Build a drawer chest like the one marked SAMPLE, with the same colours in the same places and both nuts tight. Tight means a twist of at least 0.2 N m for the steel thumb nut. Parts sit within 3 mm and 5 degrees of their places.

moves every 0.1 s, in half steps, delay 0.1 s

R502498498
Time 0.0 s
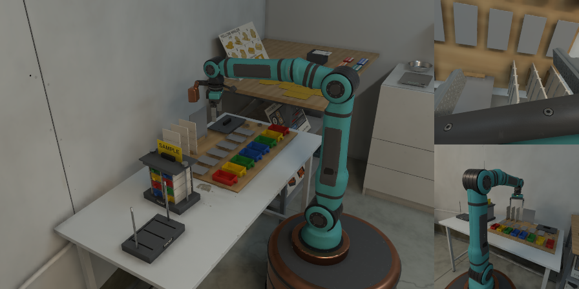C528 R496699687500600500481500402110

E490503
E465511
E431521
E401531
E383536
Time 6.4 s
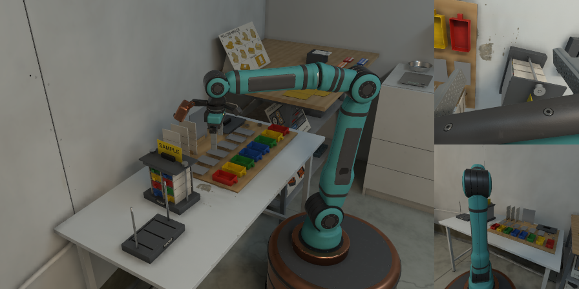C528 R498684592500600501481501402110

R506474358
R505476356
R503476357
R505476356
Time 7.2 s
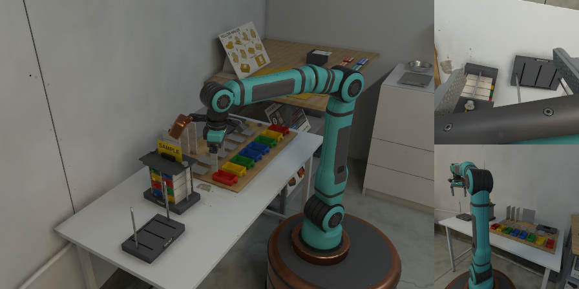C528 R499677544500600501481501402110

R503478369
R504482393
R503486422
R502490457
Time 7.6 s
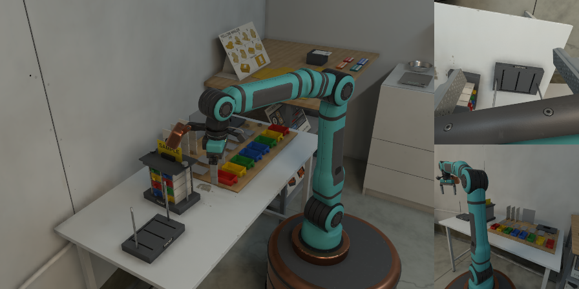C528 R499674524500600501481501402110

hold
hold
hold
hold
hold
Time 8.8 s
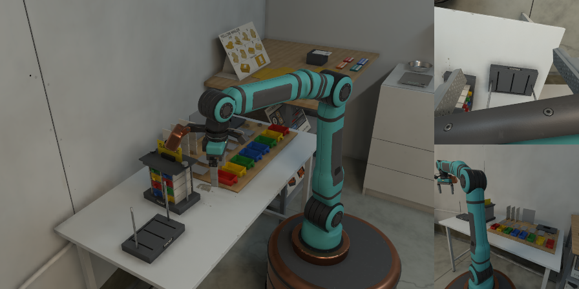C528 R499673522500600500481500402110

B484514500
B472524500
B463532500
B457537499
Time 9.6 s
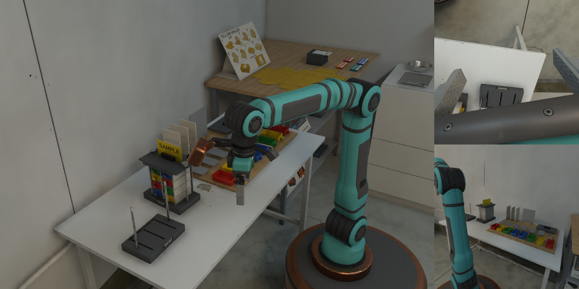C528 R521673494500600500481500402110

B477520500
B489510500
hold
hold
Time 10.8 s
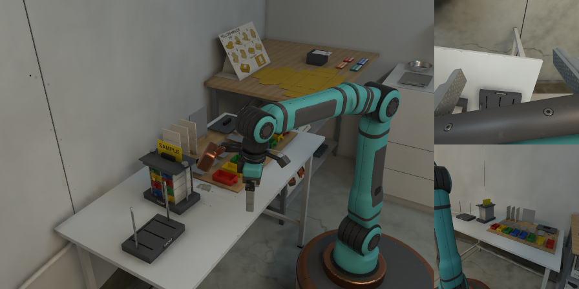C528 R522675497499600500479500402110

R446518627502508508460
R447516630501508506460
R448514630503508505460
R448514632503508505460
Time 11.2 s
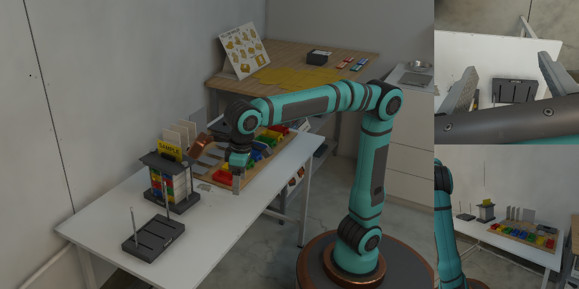C528 R512679519496600500474499403058

R449512630504506507478
R450510631502506508500
R452506633502508508500
R453504634504508507500
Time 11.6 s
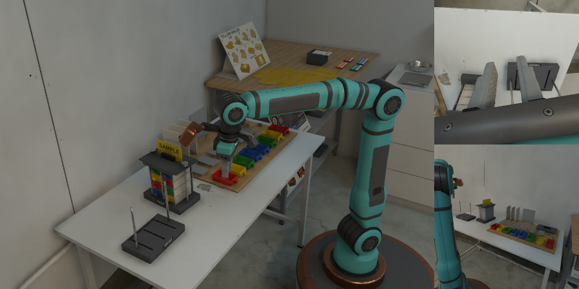C528 R503681541493600502470499405026

R452504633504508507500
R453504632504508507500
R453504633505508507500
R453504634505508507500
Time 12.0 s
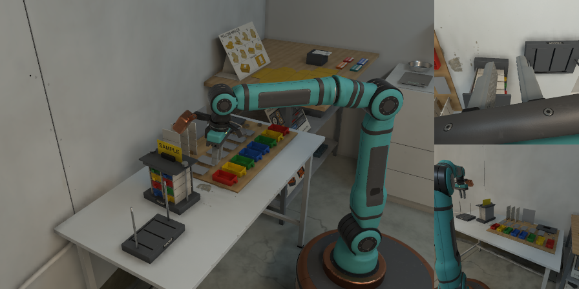C528 R495682563489599503466499406026

R452506633504508505500
R451508633502508506500
R452510633502508506500
R451510633505506507500
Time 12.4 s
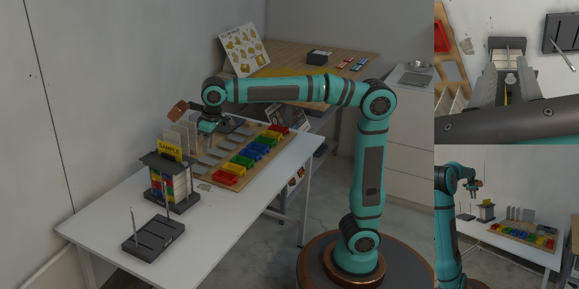C528 R486684586487599505461499408026

R449512631505506507500
R450514629505508507500
R448516629505508506500
R448518630505508506500
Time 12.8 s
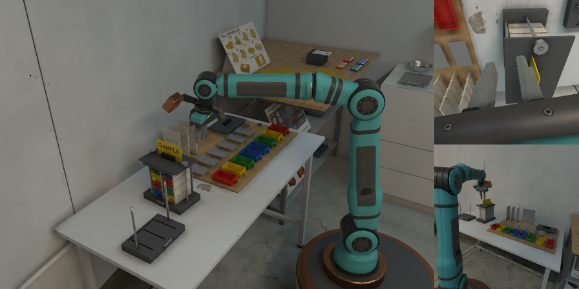C528 R478687608484598507457499410026

R446520628504508505500
R446520629503508505500
R445524626503508505500
R444524626504508507500
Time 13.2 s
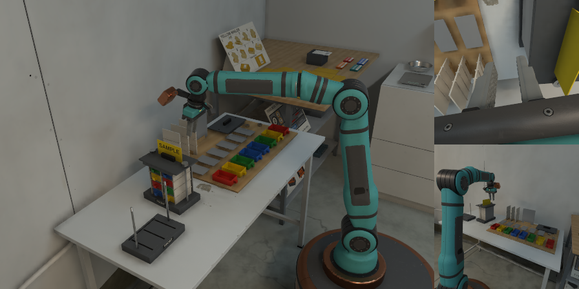C528 R468690630481598509453499412026

R445528625506508506500
R443530625506508506500
R443532622505506504500
R446534617503506505500
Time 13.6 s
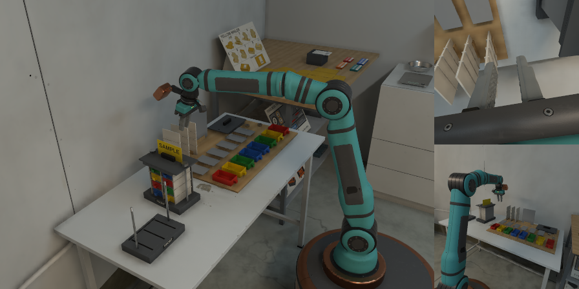C528 R459695652479597512449500414026

R455536597503506505500
R466538572
R482540539504504502500
R491538515
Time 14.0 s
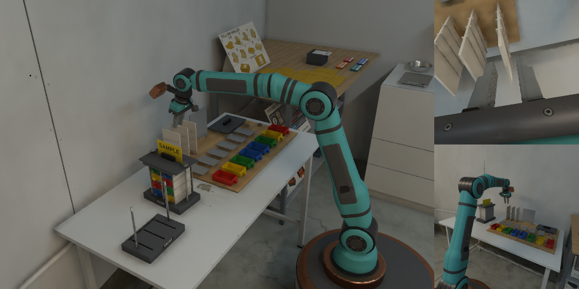C528 R451702668477596514447499415026

R499526503
hold
hold
R501498497
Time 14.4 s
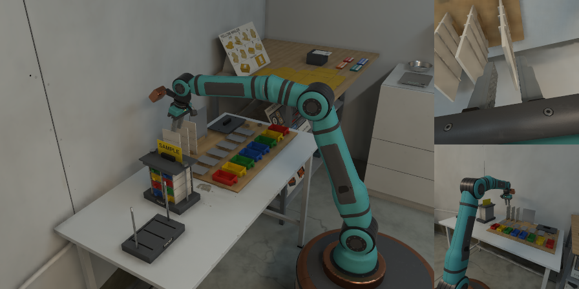C528 R450707669477596515446500416026

R501498497
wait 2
R502496496
R501496494
hold
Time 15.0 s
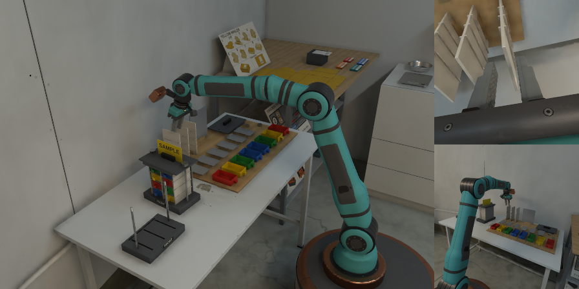C528 R450707669477596515446500416026

hold
hold
R503508498
R503518498
R503534498
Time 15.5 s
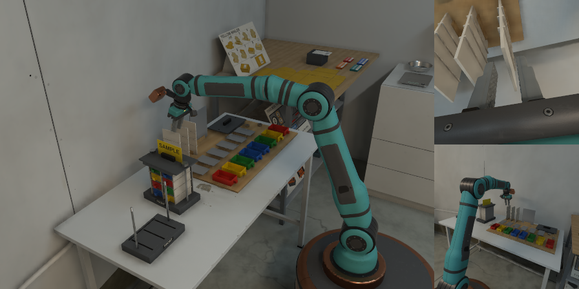C528 R450708669477596515446500416026

R502542496
R502544496
R502534496
R503518498
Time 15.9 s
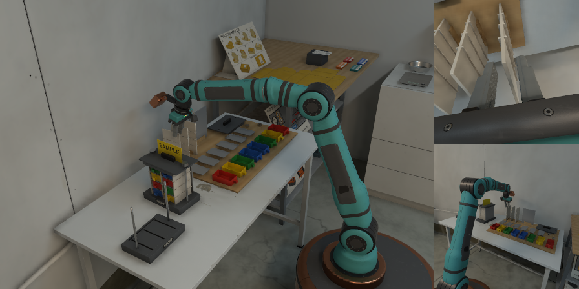C528 R450715668477596515446500416026

hold
R502500499
hold
R501498497498500501474
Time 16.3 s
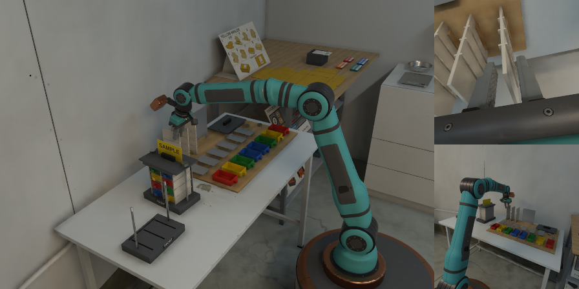C528 R451717668477596515446500416026

hold
R502496499
hold
hold
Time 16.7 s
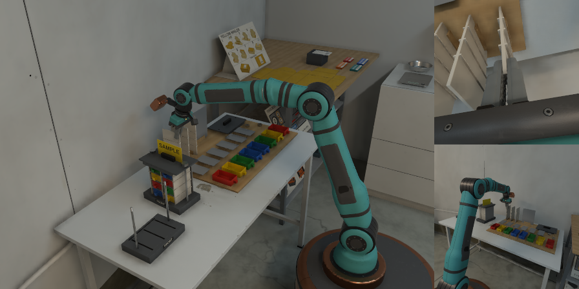C528 R450717668477596514446499416004

hold
R501480497
R502460496
R508436490
R515422479501498502500
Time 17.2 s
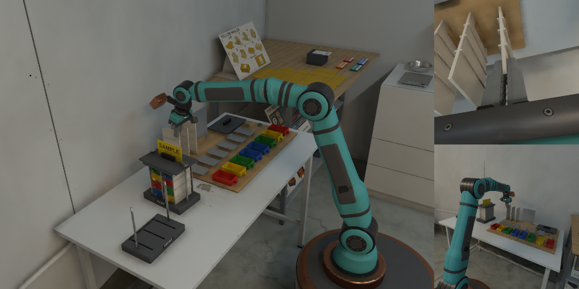C528 R451712668477596514446499416004

R527410457500498504500
R539406435
R551404416500500504500
R556408405500500504500
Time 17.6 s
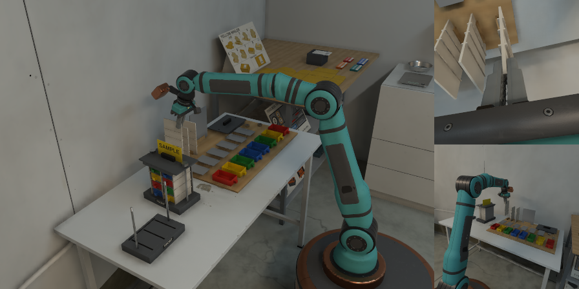C528 R456697659475596514447499415004

R556410401499500506500
R556414398
R556416398498500504500
R557418395498498504500
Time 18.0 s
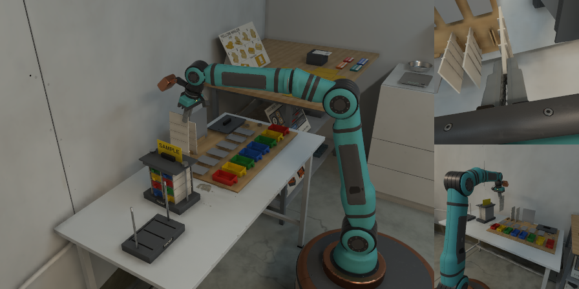C528 R466682642472595514447497415004

R556418394499498506500
R553418393
R550420391499500503500
R547420391
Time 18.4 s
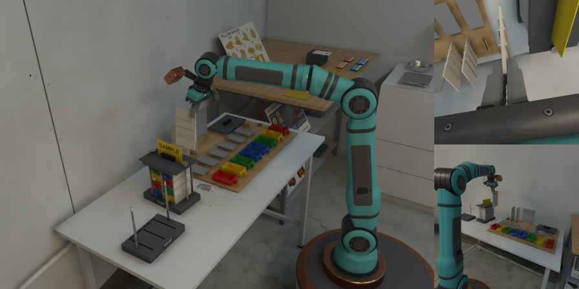C528 R475669624470594514447495415004

R544422388
R539420386
R528424383
R515426380
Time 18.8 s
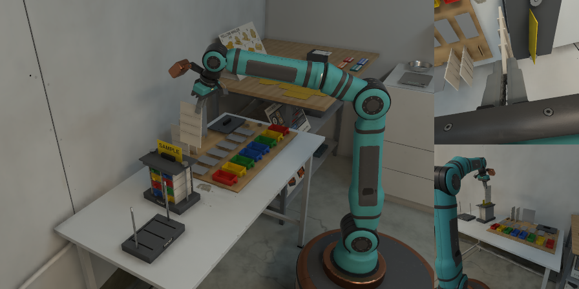C528 R481656604470594514447495415004

R492436378
R469450378
R445476381
R424500387
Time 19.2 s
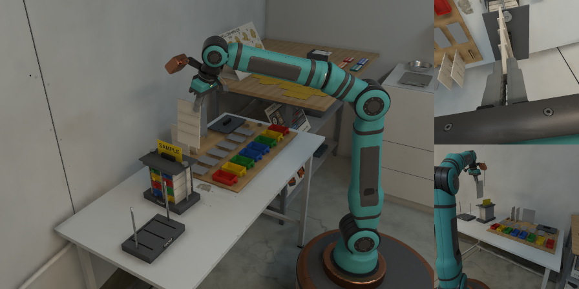C528 R478646583470594514447495415004

R415526395
R414546400
R420560406
R426570407
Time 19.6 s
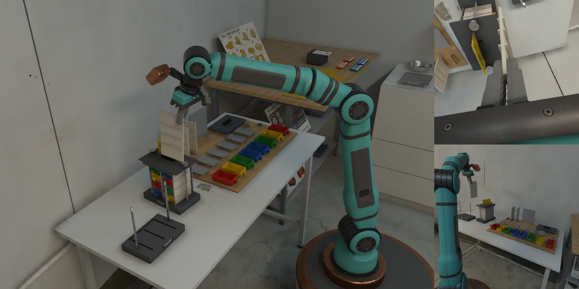C528 R463653566470594514447495415004

R434578409
R442582407
R447586408
R451590410
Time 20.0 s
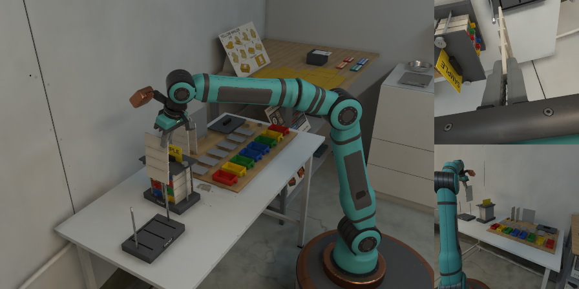C528 R452668550470594514447495415004

R457596412
R459600415
R463602419
R467608424
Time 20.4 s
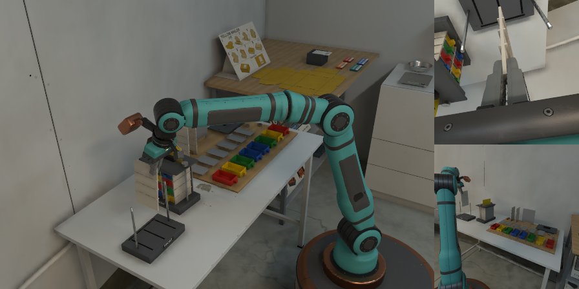C528 R444685534470594514447495415004

R474612436
R481610451
R491590470
R496566486
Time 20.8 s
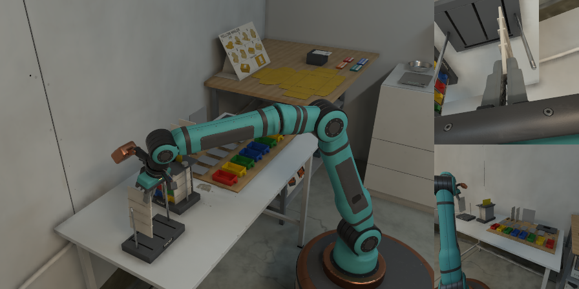C528 R439704525470594514447495415004

R502534496
R503514501
R503500501
hold
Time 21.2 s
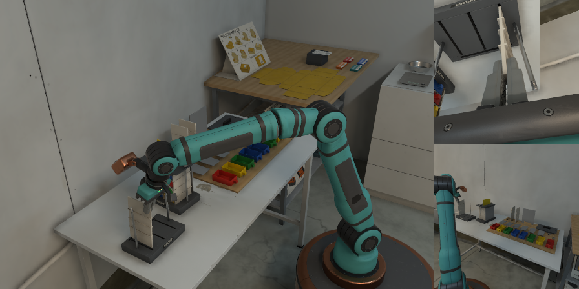C528 R439709524470594513447495415004

hold
hold
hold
R503496505
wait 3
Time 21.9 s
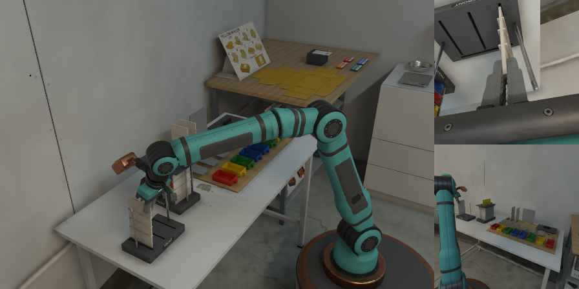C528 R439709524470594513447495415004

hold
R500504500
R500512500
R500514500
R501508502
R503502505
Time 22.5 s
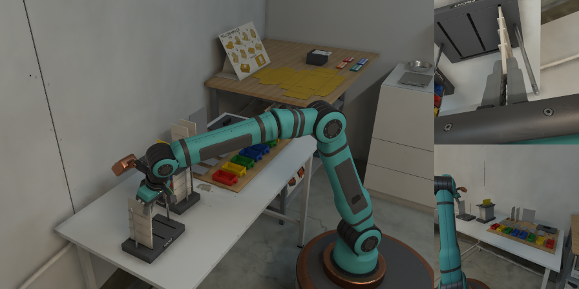C528 R439712524470594513447495415004

R505498508
R508496509
R509496511
R509498506
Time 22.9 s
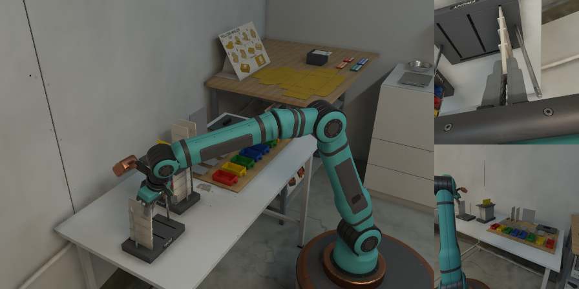C528 R440712525469594512447494415004

R507500500
R502504496502500496500
R496506493503500493500
R485508495503500489500
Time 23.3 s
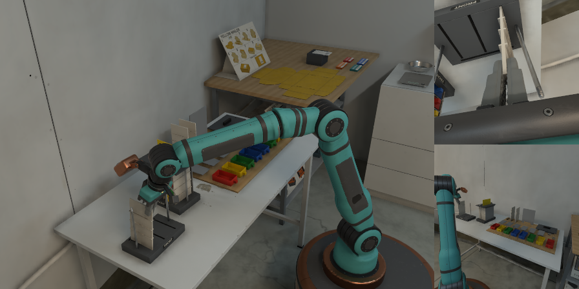C528 R440713525469594512447494415004

R481508496503500486500
R485510498
R493512500
R501508502
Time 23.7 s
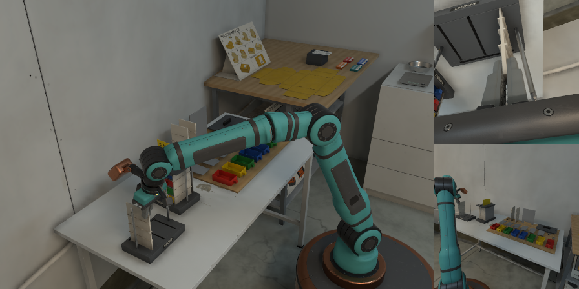C528 R437715524476596514447499415004

R504506502
hold
R501500502
hold
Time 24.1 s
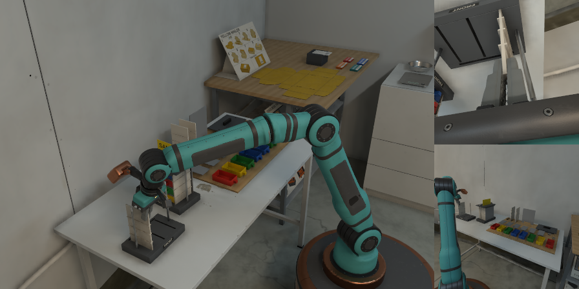C528 R437716524476596514447499415004

hold
R501500502500500500516
hold
hold
hold
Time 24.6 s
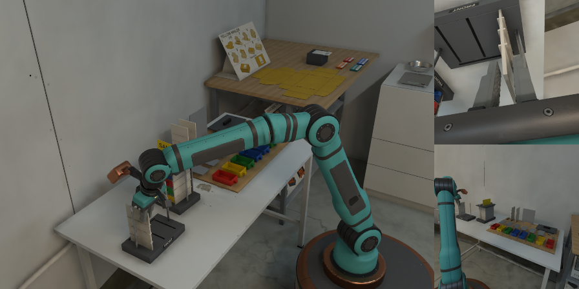C528 R437717524476596514447499415020

R503488501
R503472501
R505454504
R508438509
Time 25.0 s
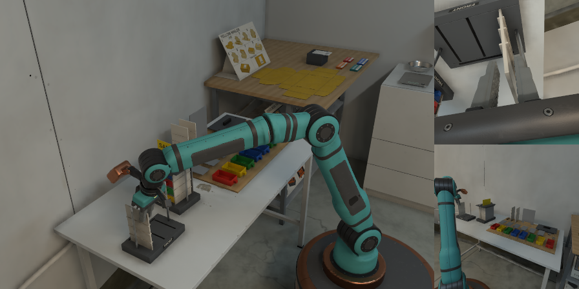C528 R437714524476596514447499415020

R517430527
R531430554
R546436582
R556444602
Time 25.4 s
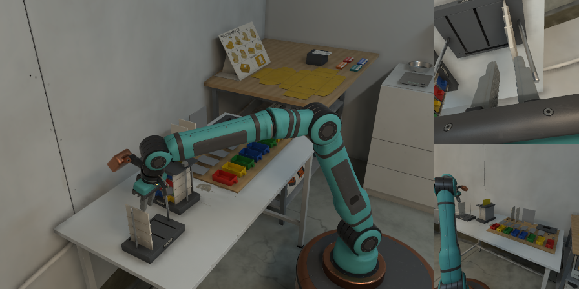C528 R440704529476596514447499415020

R560452611500500500506
R561458617
R561462620
R559464621
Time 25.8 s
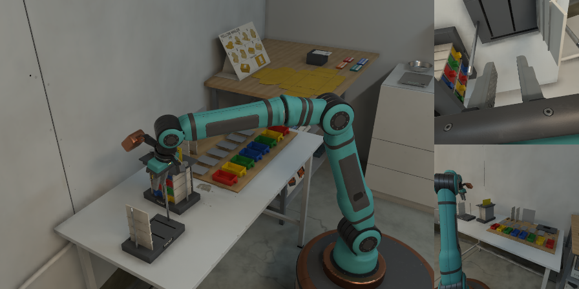C528 R450696548476596513447499415026

R557466622
R554468624
R552472625
R549472627
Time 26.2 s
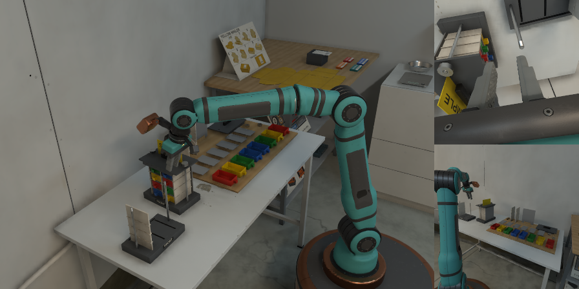C528 R459690569476596513447499415026

R543474629
R533476633
R523480636503502501500
R512482636
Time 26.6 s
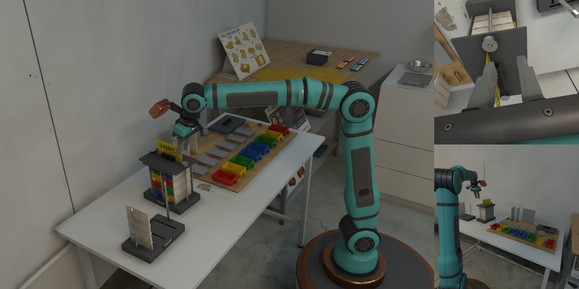C528 R466687591476596513447498415026

R500488637
R488494635
R480502636
R476508634
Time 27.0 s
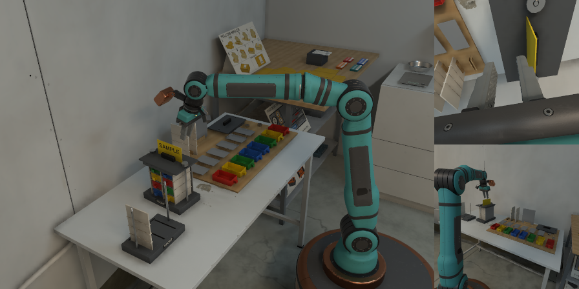C528 R465685615476596514447499415026

R475516632
R476520631
R482524632
R486526632
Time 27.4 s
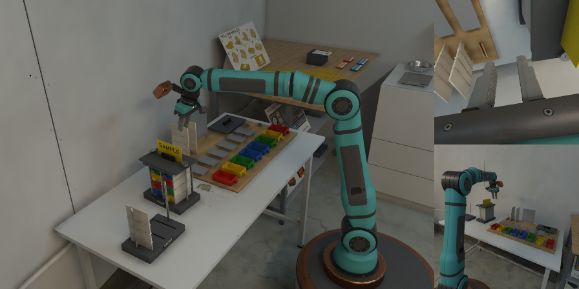C528 R461688638476596514447499415026

R491530631
R493532632
R497536630502502499500
R500538628
